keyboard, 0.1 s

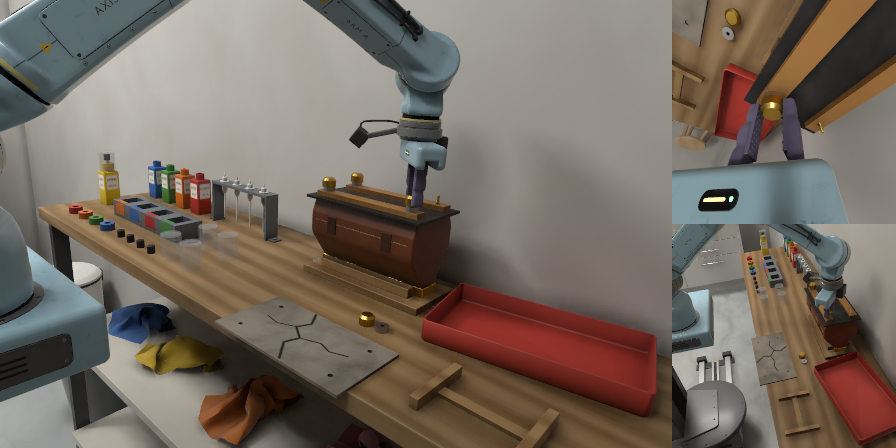R 131 161 737, -1 100 1, -12 -1 99, 23. Base. Camera 350, 1 28 96, 100 -5 0

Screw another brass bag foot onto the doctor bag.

> d2 s1 e13 x23
